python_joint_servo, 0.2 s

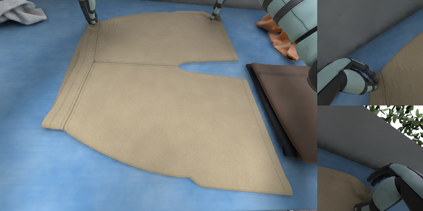R joints 98 59 -49 59 76 -83 83, 813 -341 833, 18 16 -97, 83 -55 7, 51, tips 13 8 105, 18 71 105, 3 71 106. L joints 125 37 -90 59 -132 85 -130, 775 72 831, 2 -4 -100, -95 -32 -1, 0, tips 12 -40 104, 22 -45 103, 3 -45 103. Torso joints 53. Base. Head -11 34. Camera 296 -18 1108, 49 -16 -85, -18 -98 8
right.servo_j([1.707, 1.029, -0.853, 1.036, 1.323, -1.442, 1.454])
right.gripper.move(0.051)
right.move_thumb(0.013, 0.008, 0.105)
right.move_index(0.018, 0.071, 0.105)
right.move_middle(0.003, 0.071, 0.106)
left.servo_j([2.179, 0.644, -1.567, 1.029, -2.303, 1.476, -2.275])
left.gripper.move(0.000)
left.move_thumb(0.012, -0.040, 0.104)
left.move_index(0.022, -0.045, 0.103)
left.move_middle(0.003, -0.045, 0.103)
torso.move(0.053)
base.move(0.000, 0.000, 0.000)
head.move(-0.200, 0.601)

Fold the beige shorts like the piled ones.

right.servo_j([1.711, 1.027, -0.853, 1.023, 1.332, -1.447, 1.419])
right.move_thumb(0.013, 0.007, 0.105)
right.move_index(0.018, 0.071, 0.106)
right.move_middle(0.003, 0.072, 0.106)
left.servo_j([2.176, 0.653, -1.563, 1.036, -2.297, 1.466, -2.289])
left.gripper.move(0.007)
left.move_thumb(0.009, -0.031, 0.106)
left.move_index(0.021, -0.048, 0.104)
left.move_middle(0.003, -0.049, 0.104)
head.move(-0.198, 0.602)
